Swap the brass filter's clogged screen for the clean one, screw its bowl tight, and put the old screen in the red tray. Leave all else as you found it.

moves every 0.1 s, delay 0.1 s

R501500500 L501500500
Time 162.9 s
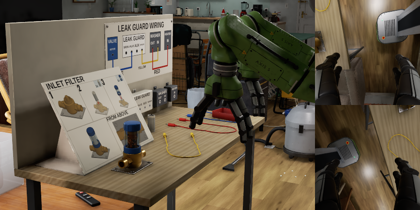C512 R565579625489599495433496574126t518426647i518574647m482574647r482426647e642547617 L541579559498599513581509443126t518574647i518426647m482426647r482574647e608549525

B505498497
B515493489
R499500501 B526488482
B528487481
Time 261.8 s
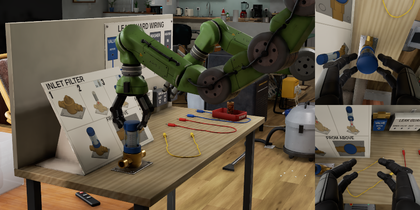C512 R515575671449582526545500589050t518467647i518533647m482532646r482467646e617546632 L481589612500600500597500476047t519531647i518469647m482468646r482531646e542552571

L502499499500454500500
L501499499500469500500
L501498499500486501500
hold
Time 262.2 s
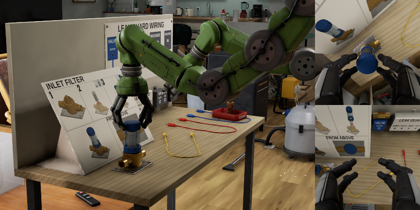C512 R515575671449582526545500589050t518467647i518533647m482532646r482467646e617546632 L481590612500600500592500539047t519531647i518469647m482468646r482531646e542553572

L502500499500500500500
L501499500
Li500501500
Lt500494500i500506500m500506500r500495500
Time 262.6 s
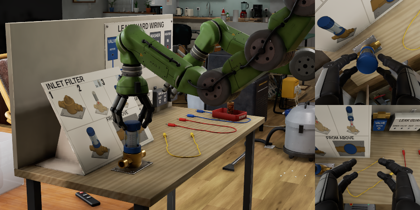C512 R515575670449582526545500589050t518467647i518533647m482532646r482467646e617546632 L481590612500600500591500542047t519531647i518469647m482468646r482531646e542553572

Lt500488500i500512500m500511500r500489500
Lm500511500
Lt500495498i500509497m500508498r500492498
Lt500487495i500520492m500519493r500482494
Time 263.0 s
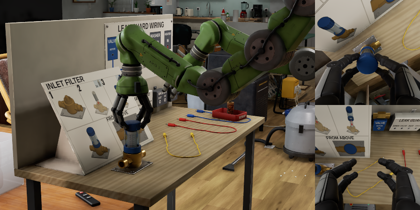C512 R515575671449582526545500589050t518467647i518533647m482532646r482467646e617546632 L481589612500600500591500542033t519524647i518475647m482474647r482525647e542553572

Lt500482492i500528488m500527489r500474489
L501498499500507500500t500485494i500524491m500523491r500478492
L502498499500519500500m500522492r500479492
L502498499500533500500t499487495i500521492m500520493r500481493
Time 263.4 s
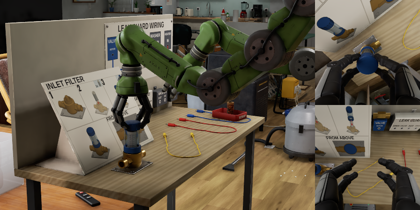C512 R515575671449582526545500589050t518467647i518533647m482532646r482467646e617546632 L481590612500600500592500539030t519523646i518477646m482476646r482523646e542553572

L501498499500546500500
L501498499500553500500t499484494i500525490m500523491r500477491
L502498499500554500500t499482493i500527489m500526490r500474490
L501498500501554500500t499480492i500530487m500529488r500471488
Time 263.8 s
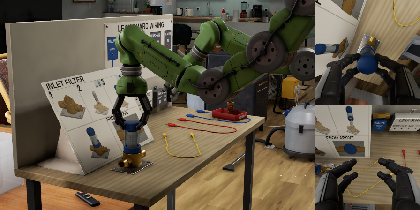C512 R515575671449582526545500589050t518467647i518533647m482532646r482467646e617546632 L481590612500600500596500471030t519523646i518477646m482476646r482523646e542552571

L501498500501554500500
L501498499500554500500
L501498500500555500500
L501498500500555500500
